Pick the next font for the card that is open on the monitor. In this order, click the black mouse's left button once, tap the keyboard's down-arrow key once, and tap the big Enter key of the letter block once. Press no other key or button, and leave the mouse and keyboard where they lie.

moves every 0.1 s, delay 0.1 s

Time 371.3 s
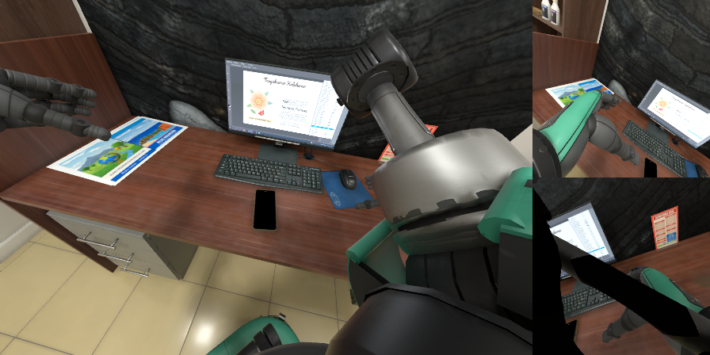C544 R575587332432556547556498583096t515488623i521606624m504606625r487607622l472604602e543518330 L439534315564550558563508423096t515512623i521394624m504394625r487393622l472396602e409585224

hold
Rt507504501i500503499m500501500
Rt537527501i501509496m500509499r500504499
Rt558557487i503525486m500522495r499513495l497504497
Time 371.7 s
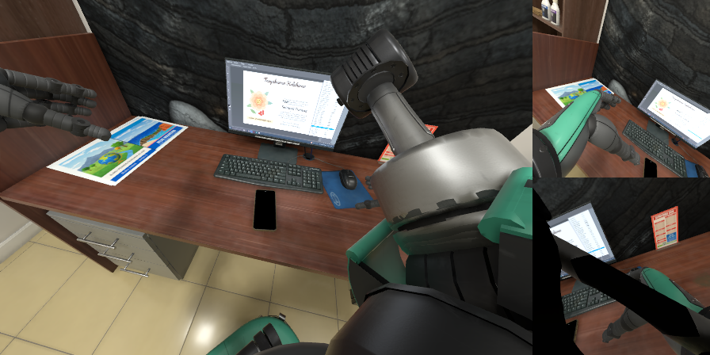C544 R575587332432556547556498583096t516489623i521606624m504606625r487607622l472604602e543518330 L439534315564550558563508423096t515512623i521394624m504394625r487393622l472396602e409585224

Rt551582467i505531479m500539482r497528485l494509493
Rt512589453i505530475m500536479r495531480l490516486
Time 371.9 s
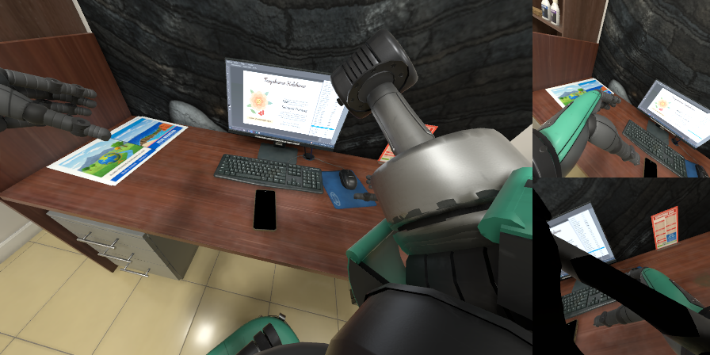C544 R575587332432556547556498583089t550511624i522614621m504616624r487611620l471605602e543518330 L439534315564550558563508423096t515512623i521394624m504394625r487393622l472396602e409585224

Rt487563463i503517483l491516485
Rt479533481i501504496m501508493r498509492l494508492
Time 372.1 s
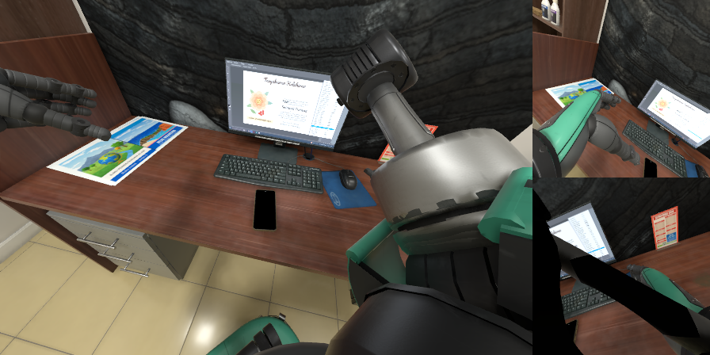C544 R575587332432556547556498583046t577582586i526639602m504648607r484637605l465614595e543518330 L439534315564550558563508423096t515512623i521394624m504394625r487393622l472396602e409585224

Rt486510496i499498502m501499501l497503497
Rt495495505i493475519m500478514r501488509l499499500
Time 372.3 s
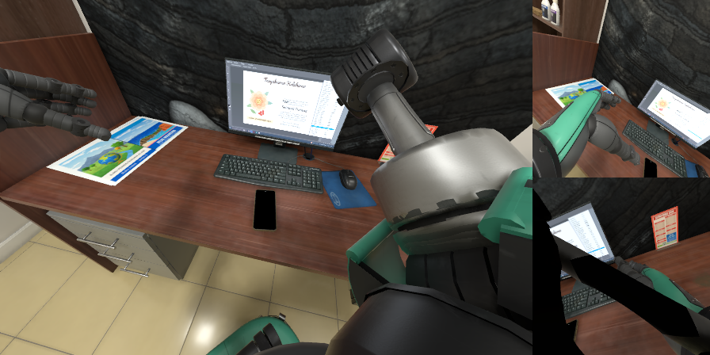C544 R575587332432556547556498583033t564599577i526641600m504652604r483642601l462619591e543518330 L439534315564550558563508423096t515512623i521394624m504394625r487393622l472396602e409585224

Rt492479512i490441528m499425517r502448520l502477512
Rt484465511i492420521m501400482r506409497l510437506
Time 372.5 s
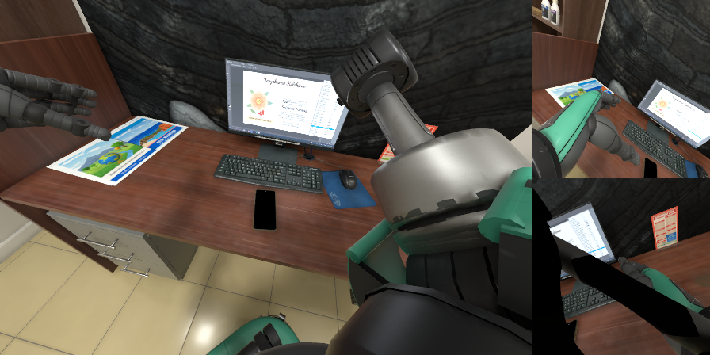C544 R575587332432556547556498583020t557598580i522628612m504638614r483635607l461617592e543518330 L439534315564550558563508423096t515512623i521394624m504394625r487393622l472396602e409585224

Rt471456501i497435507m502420456r507414459l515425477
Rt472463493i500465498m503464455r504451450l512448456
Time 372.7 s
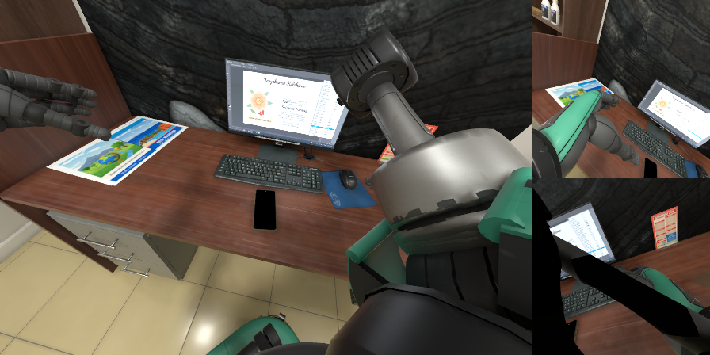C544 R575587332432556547556498583000t551583588i516589628m503579621r486589620l465591605e543518330 L439534315564550558563508423096t515512623i521394624m504394625r487393622l472396602e409585224

Rt480475493r502487468
Rt492490497i500496499m500499494r501499491l503498484
